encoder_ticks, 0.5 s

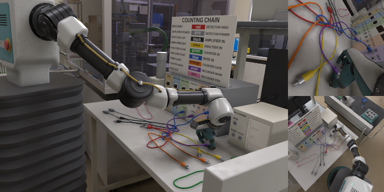R joints 27 44 53 77 -75 -99, 465 -523 798, 22 -10 -97, 45 89 1, 21, tips 17 21 107, 17 69 108, 7 44 68, -10 41 59, -22 40 54. Torso joints 380. Base. Camera -395 -961 1266, 70 66 -27, 69 -72 3
2352,2548,2646,2923,1191,923,21,17,21,107,17,69,108,7,44,68,-10,41,59,-22,40,54,380,0,0,2048

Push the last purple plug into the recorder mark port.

2348,2550,2652,2926,1192,926,8,17,31,104,18,59,105,6,43,71,-10,41,63,-21,40,57,380,0,0,2048
